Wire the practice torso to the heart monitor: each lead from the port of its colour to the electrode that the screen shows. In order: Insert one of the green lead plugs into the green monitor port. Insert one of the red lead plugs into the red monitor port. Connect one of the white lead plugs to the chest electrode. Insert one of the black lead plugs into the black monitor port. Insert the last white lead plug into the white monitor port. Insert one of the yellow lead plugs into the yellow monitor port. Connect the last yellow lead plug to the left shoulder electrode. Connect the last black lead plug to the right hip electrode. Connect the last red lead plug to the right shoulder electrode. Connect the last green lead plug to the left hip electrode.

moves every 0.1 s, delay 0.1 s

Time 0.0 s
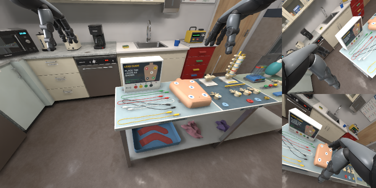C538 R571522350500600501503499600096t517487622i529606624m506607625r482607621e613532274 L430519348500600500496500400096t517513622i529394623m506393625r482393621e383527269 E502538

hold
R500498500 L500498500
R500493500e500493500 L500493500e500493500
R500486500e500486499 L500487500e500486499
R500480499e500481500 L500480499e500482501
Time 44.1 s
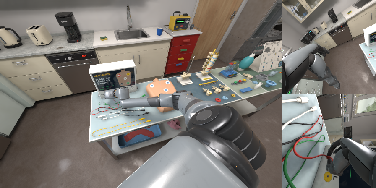C548 R440653386488572568401495488000t515534607i525556610m506545562r486543556e550596327 L371516283500600500558500419096t517513622i529394623m506393625r482393621e383524191 E464547

hold
hold
hold
hold
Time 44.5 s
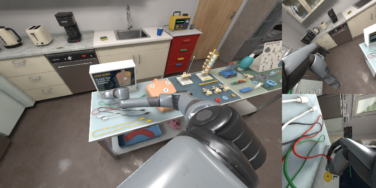C548 R440653386488572568401495488000t515534608i525556610m506545562r486543556e550596327 L371516283500600500558500419096t517513622i529394623m506393625r482393621e383524191 E464547

R500501500498501499500
R500502501495502498500t503508497i499491494m500500501
R500503501492503498500t503507497i499492495
R500503502490504498500t503506497i499493495
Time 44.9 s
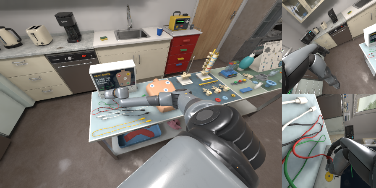C547 R441653386490576565401496490000t515534608i525556610m506545563r486543556e549595328 L371516283500600500558500419096t517513622i529394623m506393625r482393621e383524191 E464547

R500503502491504497500
R500501502494503498500
R500501501497502499500t503506498i499494496
R500500501
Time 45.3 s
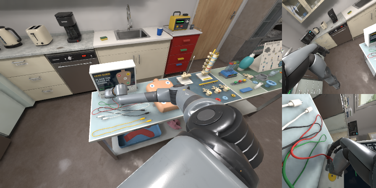C548 R441655386496583556400498496000t516534607i525556610m506545563r486543556e547590331 L371516283500600500558500419096t517513622i529394623m506393625r482393621e383524191 E464547

R499500500499500500500
hold
hold
hold
R500499501500499500500
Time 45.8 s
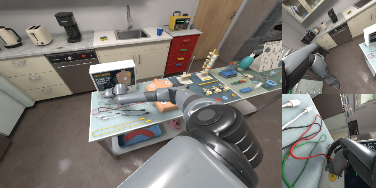C548 R440655386496583555400498496001t516533608i525556610m506545563r486543556e546590332 L371516283500600500558500419096t517513622i529394623m506393625r482393621e383524191 E464547

R499497502500497500500
R498497503500497500500t502505498
R498498503
R499500503
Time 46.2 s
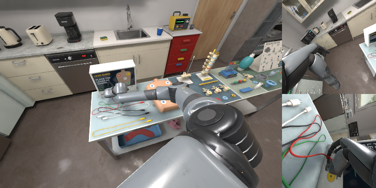C548 R440654387494583555400498493001t516533608i525556610m506545563r486543556e546588333 L371516283500600500558500419096t517513622i529394623m506393625r482393621e383524191 E464547

R499500503
R499500503
R499500502
hold
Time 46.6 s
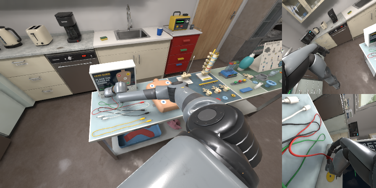C547 R439654389494583555400498493001t516533608i525556610m506545563r486543556e544588333 L371516283500600500558500419096t517513622i529394623m506393625r482393621e383524191 E464547

R500499501
hold
hold
hold
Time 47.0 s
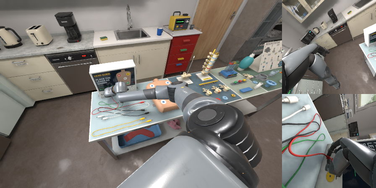C547 R439654389494583555400498493001t516533608i525556610m506545563r486543556e544587333 L371516283500600500558500419096t517513622i529394623m506393625r482393621e383524191 E464547

R500500501503499501500
R500500501507499502500
R500500500509499503500t501507498
R500500500509499503500t501506498i499495497
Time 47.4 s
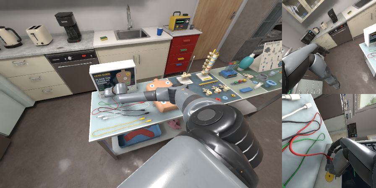C547 R439654389492579560400497492001t516533608i525556609m506545563r486543556e545590332 L371516283500600500558500419096t517513622i529394623m506393625r482393621e383524191 E464547

R500500500509499503500
R500500501509499502500
Rt502507497i500494496
R500499501502500501500t501506497i499495497
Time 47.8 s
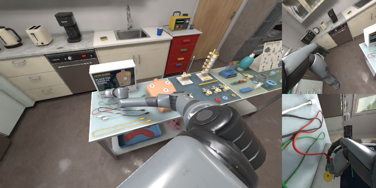C547 R439654389489571570401495489001t516533608i525556610m506545563r486543556e547597327 L371516283500600500558500419096t517513622i529394623m506393625r482393621e383524191 E464547

Rt501507497i499494496
Rt501508497i499493496
Rr500500501
R499500503t502512495i499489494m500500501
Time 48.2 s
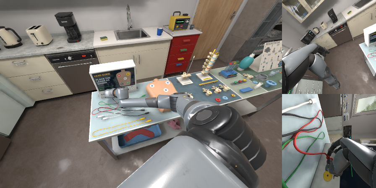C547 R439653389488570570401494490001t516533607i525556609m506545563r486543556e547598326 L371516283500600500558500419096t517513622i529394623m506393625r482393621e383524191 E464547

R498500504t503514493i499487492
R498500505501500500500t504516492i499485490
R499501505t504518491i499484489
R499501505m500500499
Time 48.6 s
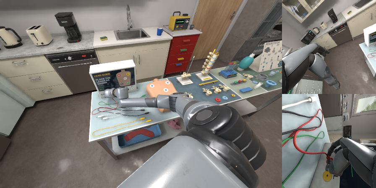C547 R439654391488570571401494489001t515533607i525556609m506545564r486543557e546598326 L371516283500600500558500419096t517513622i529394623m506393625r482393621e383524191 E464547

R499500506501500500500
hold
hold
hold
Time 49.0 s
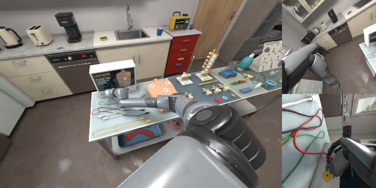C547 R439654391488569571401494489001t515533607i525556609m506545563r486543557e546599326 L371516283500600500558500419096t517513622i529394623m506393625r482393621e383524192 E464547

R500500501t503514494i499488493r500500499
R500500502t502510496i499491495
R500500501t503508497i500493496
Rt502506498i499494497
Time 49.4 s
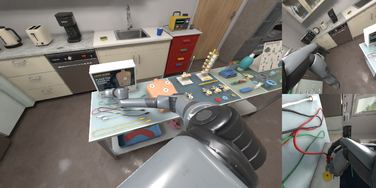C547 R439654391488569571401494489000t515534607i525556610m506545563r486543556e546599325 L371516283500600500558500419096t517513622i529394623m506393625r482393621e383524191 E464547

R499500500t502505498i499495497
Rt502504498i500496498m500500501r500500501
R499501500t502503498i500497498m500499502r500499502
Rt502503499m500499503r500499503
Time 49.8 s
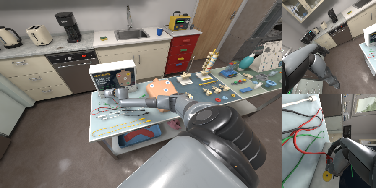C547 R439654391488569571401494489001t515533607i525556610m506545564r486543556e546599325 L371516283500600500558500419096t517513622i529394623m506393625r482393621e383524191 E464547

R499501499i500498499m500499504r500499503
R500501497t501503499r500499503
R501501494m500500503r500499503
R502500492t502502499
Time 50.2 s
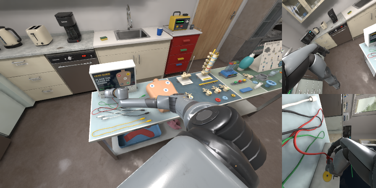C548 R439654390488569571401494489001t515533607i525556610m506544568r487541560e546599325 L371516283500600500558500419096t517513622i529394623m506393625r482393621e383524191 E464547

R502500491m500500502r500500502
R502501492m500500502
hold
R500500499t501502500r500500501
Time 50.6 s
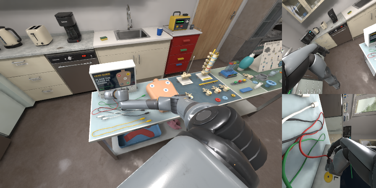C547 R439654387488569571401494489000t517534607i525554609m506544570r487541563e548600324 L371516283500600500558500419096t517513622i529394623m506393625r482393621e383524191 E464547

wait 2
Rt500501500i500499500m500500501
hold
R500500501t500502499i500498499
R499500504t501504499i500496498m500500499
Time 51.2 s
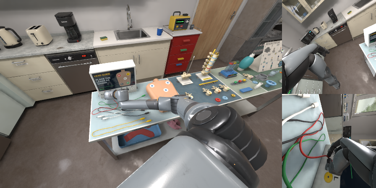C547 R439654387488569571401494489000t517535607i524553609m506544572r487541563e548600324 L371516283500600500558500419096t517513622i529394623m506393625r482393621e383524191 E464547

R498500507t501505498m500500497r500500498
R498500509i500496498r500500497
R498500511t500506498i500495497m500500497
R499500512m500500497r500500497
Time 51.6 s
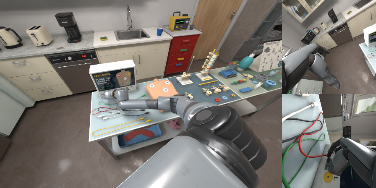C547 R439654388488569571401494489000t519535606i524553609m506544569r487541562e547600325 L371516283499600500558501419096t517513622i529394623m506393625r482393621e383524192 E464547

R499501513t499507499i500493496m500500497
R499501513t499508499r500501498
R498501511t499508498i499492495m500501498
R498501512t499509498r500501499
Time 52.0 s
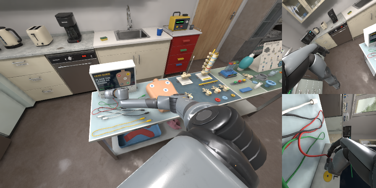C547 R439654390488569571401494489000t520535606i525554609m506544566r487541559e547599326 L371516283499600500558501419096t517513622i529394623m506393625r482393621e383524192 E464547

R498501513i499491495r500501499
hold
hold
R499502504
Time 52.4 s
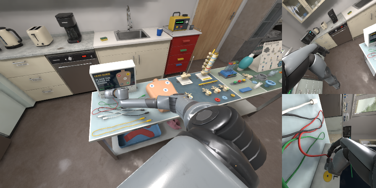C547 R439654390488569571401494489000t520535605i525553609m506545565r486543557e546599326 L371515283499600500558501419096t517513622i529394623m506393625r482393621e383524193 E464547

R499501504
R499501502
R500500499m500500499r500500499
R501500498t499505498i500496496m500499501r500499501
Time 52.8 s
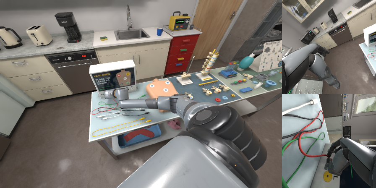C547 R439654389488569571401494489000t519535606i524553609m506545565r486543557e547600325 L371516283500600500558500419096t517513622i529394623m506393625r482393621e383524191 E464547

R500499497t500498500i501505498m500499507r500498506
R500497496t500492502i501511500m500500508
R501495494t500491502i501512501m500500506r500499506
R501493490500498500500t500494501i501507501m500500505r500500505
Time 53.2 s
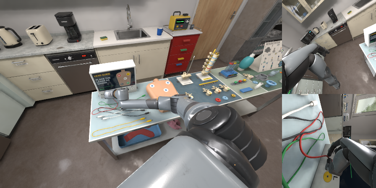C548 R439653387488569571401494489001t518533607i525558608m506544570r487541562e548600324 L371516283500600500558500419096t517513622i529394623m506393625r482393621e383524191 E464547

R498491486500495501500
R496493484501492507500r500500502
R495496482503490512500
R494498480505489514500
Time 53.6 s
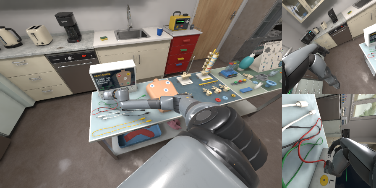C547 R438650382481568571402490482010t517527608i526565609m506544575r487541567e552600324 L371516283500600500558500419096t517513622i529394623m506393625r482393621e383524191 E464547

R494498479505488514500
R493499478505486512500
R492499477505485509500
R491498476503483506500
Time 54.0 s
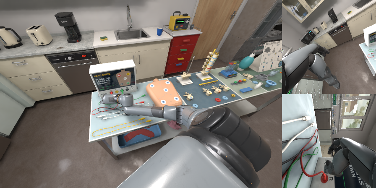C547 R435649373456557569410474464010t517527608i526565609m506544575r487540567e555609313 L371516283500600500558500419096t517513622i529394623m506393625r482393621e383524191 E464547

R491498477502482502500
R492498478501482499500
R492499478500481497500
R492500480499481495500
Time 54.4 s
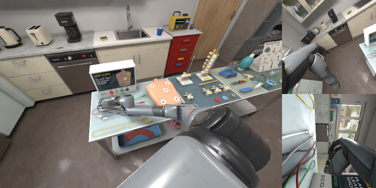C548 R430648362437552557424472441010t517527608i526565609m506544575r487540567e556605317 L371516283500600500558500419096t517513622i529394623m506393625r482393621e383524191 E464547

R493500482499482494500
R494502485498483493500
R495505486498482493500
R496507489499482493500
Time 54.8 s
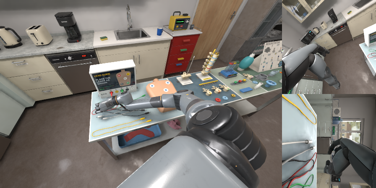C548 R426648353428558538440477424010t517527608i526565609m506544575r487540567e551594328 L371516283500600500558500419096t517513622i529394623m506393625r482393621e383524191 E464547

R496510490499482494500
R496511491500482495500
R496512492500482495500
R497511492501483495500
